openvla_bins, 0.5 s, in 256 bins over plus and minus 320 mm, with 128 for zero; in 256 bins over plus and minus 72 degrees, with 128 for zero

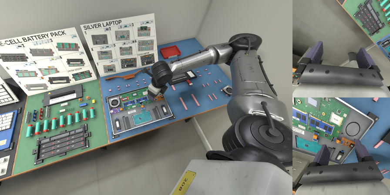R 49 -27 616, -8 43 90, 60 -70 39, 71. L -531 244 185, 0 47 88, 67 -66 35, 94. Base. Head -48 62. Camera 612, 0 -47 -88

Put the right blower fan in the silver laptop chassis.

185 122 130 126 158 181 192 128 128 128 128 128 128 255 128 128 128 128 128
